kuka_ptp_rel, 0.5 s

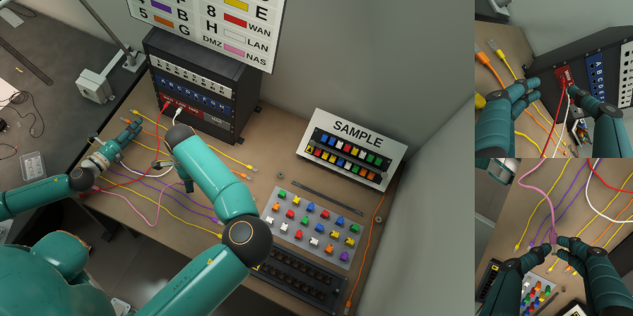R joints 101 48 -93 93 101 -74 25, 482 -113 153, -1 -1 -100, 79 61 -1, 7, tips 0 -12 145, 12 12 147, -12 11 147. L joints 23 27 -35 99 -50 -34 -124, 585 141 96, 99 -14 -5, -2 -41 91, 42, tips 0 30 146, 12 -29 147, -12 -29 147. Torso joints 481. Base. Camera 158 -394 1171, 40 17 -90, 46 -89 3

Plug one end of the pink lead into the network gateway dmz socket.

R: PTP_REL {A1 1.98, A2 -7.35, A3 1.68, A4 -9.86, A5 2.33, A6 -3.14, A7 -9.52}
R: GRIP(0.0)
L: PTP_REL {A1 -3.43, A2 4.48, A3 -2.45, A4 13.46, A5 19.19, A6 5.59, A7 9.84}
L: GRIP(42.2)
